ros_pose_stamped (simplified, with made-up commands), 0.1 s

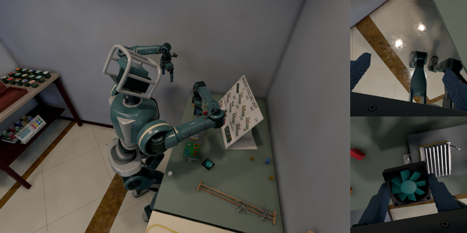R 464 7 122, 1 0 -100, -68 -73 0, 56. L 385 288 280, 0 0 -100, 0 -100 0, 110. Base. Camera -154 -761 1011, 35 63 -69, 86 -51 -2
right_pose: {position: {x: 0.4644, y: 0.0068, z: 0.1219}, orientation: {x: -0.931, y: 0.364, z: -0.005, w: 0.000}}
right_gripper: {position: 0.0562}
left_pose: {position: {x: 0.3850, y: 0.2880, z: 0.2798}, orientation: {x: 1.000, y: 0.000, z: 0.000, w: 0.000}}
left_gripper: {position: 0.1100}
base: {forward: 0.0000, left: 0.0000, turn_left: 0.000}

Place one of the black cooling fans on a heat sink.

right_pose: {position: {x: 0.4388, y: -0.0290, z: 0.1270}, orientation: {x: -0.925, y: 0.380, z: -0.002, w: -0.004}}
right_gripper: {position: 0.0462}
left_pose: {position: {x: 0.3850, y: 0.2878, z: 0.2802}, orientation: {x: 1.000, y: 0.000, z: 0.001, w: 0.000}}
base: {forward: 0.0001, left: 0.0003, turn_left: 0.000}
